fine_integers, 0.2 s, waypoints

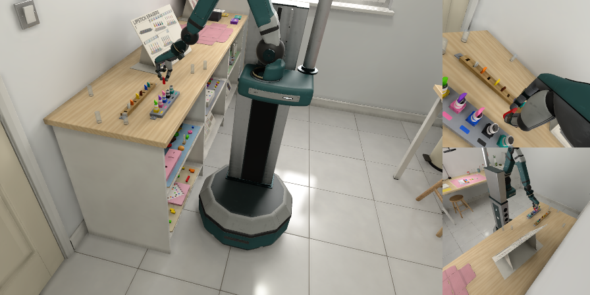R 80 -458 914, 1 -3 -100, 0 -100 3, 2, tips 15 34 125, 16 58 126, 7 44 68. Base. Camera 1268 57 1526, -77 -14 -62, -23 97 6
7961,-45817,91367,31081,4,110,174,1544,3444,12465,1602,5846,12605,651,4389,6784,0,0,0

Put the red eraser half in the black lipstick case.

7795,-44470,89700,31157,-29,55,0,1600,3907,12340,1664,5394,12473,645,4383,6764,-25,0,-5
